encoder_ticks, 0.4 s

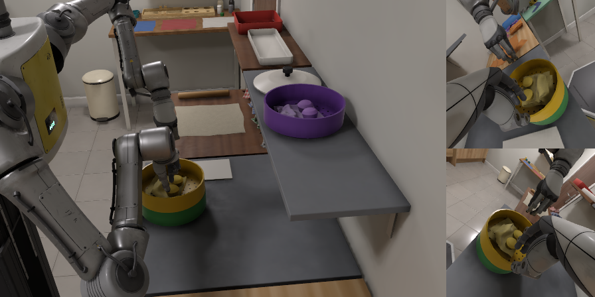R joints 30 28 -62 135 39 -76 3, 373 45 175, 5 2 -100, 6 100 2, 25, tips 15 30 135, 25 72 135, 7 72 135, -11 43 71. L joints 60 89 -110 142 36 -17 9, 367 255 174, 6 1 -100, -20 98 0, 26, tips 15 -30 134, 25 -71 135, 6 -72 135, -11 -44 71. Torso joints 859. Base. Camera 464 -963 919, 6 84 -54, 100 -9 -3
2395,2372,1338,3589,2494,1182,2078,25,15,30,135,25,72,135,7,72,135,-11,43,71,2726,3061,802,3667,2459,1852,2147,26,15,-30,134,25,-71,135,6,-72,135,-11,-44,71,859,0,0,2048

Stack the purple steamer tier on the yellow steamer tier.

2521,2408,1448,3550,2733,1168,2026,27,15,29,135,25,73,135,7,73,135,-11,44,71,3068,3029,638,3668,2829,1860,1971,26,15,-29,134,25,-72,135,6,-72,135,-11,-44,71,857,0,0,2048
